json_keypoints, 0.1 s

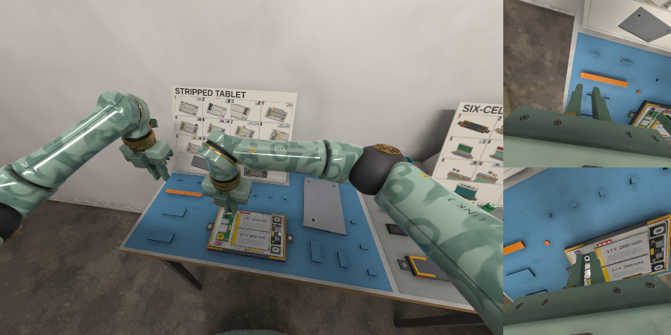R 439 59 870, 0 0 -100, -26 -97 0, 11. L 529 276 910, 0 0 -100, -15 -99 0, 18. Base. Head 0 45. Camera 184 0 1291, 71 0 -71, 0 -100 0
{"right": {"points": [438.8, 58.7, 989.9, 443.1, 73.5, 869.9, 435.0, 43.5, 869.9]}, "left": {"points": [528.8, 275.9, 1029.7, 525.8, 256.9, 909.7, 531.4, 294.5, 909.7]}, "base": [0.0, 0.0, 0.000], "head": [-0.002, 0.785]}

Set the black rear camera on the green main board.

{"right": {"points": [432.4, 71.9, 982.4, 435.0, 85.1, 862.4, 430.2, 58.2, 862.4]}, "left": {"points": [528.9, 275.7, 1029.7, 525.9, 256.6, 909.8, 531.5, 294.2, 909.7]}, "base": [0.1, 0.1, 0.000], "head": [-0.004, 0.785]}
